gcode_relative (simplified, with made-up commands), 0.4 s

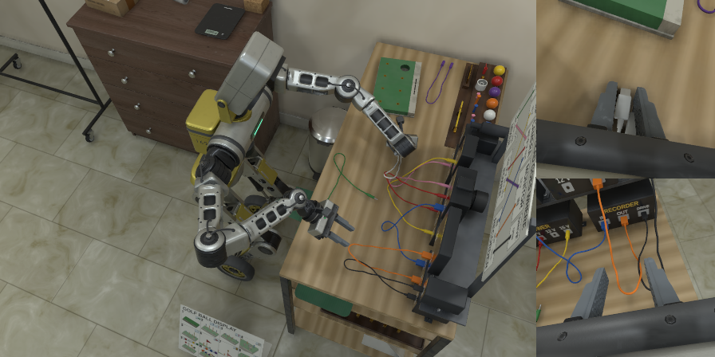R 500 -241 1005, 82 -2 -57, -2 -100 0, 45. L 558 321 836, -15 73 -66, 98 21 0, 22. Base. Camera 582 -847 2292, -26 47 -84, 93 37 -7

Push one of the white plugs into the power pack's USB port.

T2 G91 G1 X-5.1 Y-0.9 Z-0.1 A0.0 B0.0 C0.0 S0.0
